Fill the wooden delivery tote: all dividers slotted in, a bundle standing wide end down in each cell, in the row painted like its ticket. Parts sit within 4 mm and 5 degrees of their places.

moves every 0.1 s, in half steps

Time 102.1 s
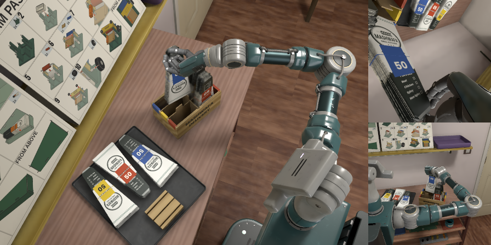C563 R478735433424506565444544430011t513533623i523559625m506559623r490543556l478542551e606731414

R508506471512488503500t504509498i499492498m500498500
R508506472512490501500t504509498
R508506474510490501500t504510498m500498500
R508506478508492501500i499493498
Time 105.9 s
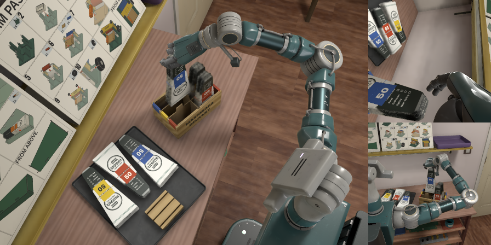C563 R482733431454571553425501434068t515505624i524589626m506588625r490540566l478539560e596727417

R500550496t500505500i500496500m500495500
R500540496500502500500t500505500i500496500m500495500
R500524496t500505500i500496500m500495500
Rt500504500i500496500m500495500
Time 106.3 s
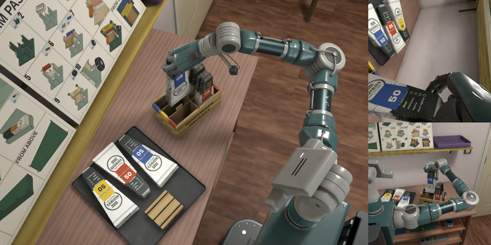C563 R482741431455571554424501435056t515512624i524584626m506582625r490540566l478539560e598729417

Rt500504500i500496500m500495500
R500498496t500504500i500495500m500495500
Rt500504500i500495500m500495500
Rt500499500i500495500m500500499
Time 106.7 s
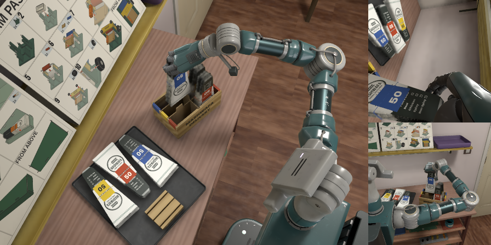C563 R482742430455571554424501435048t515515624i524579626m506577626r490540566l478539560e598729417

Rt500502500i500499500m500499500
Rt500507499i500498499m500497499r500500498l501500498
Rt501511499i499497499m500495499r500500497
Rt501509499l501500497
Rt501509499i499495500m500495499r500500497l501500497
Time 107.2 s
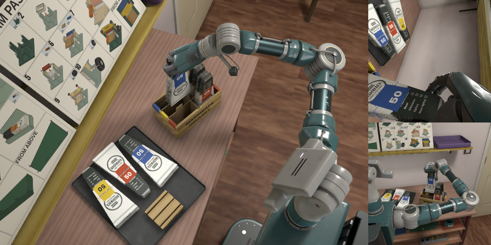C563 R482742431455571554424501435047t515516624i523579625m506577625r490540564l479539558e598729417

Rt501510499i500494500m500494499r500500497
R500496498t501512499m500493499r500500497l501500498
R498492500t501513498i500493499r500500497l500500498
R493488512500500502500l500500498
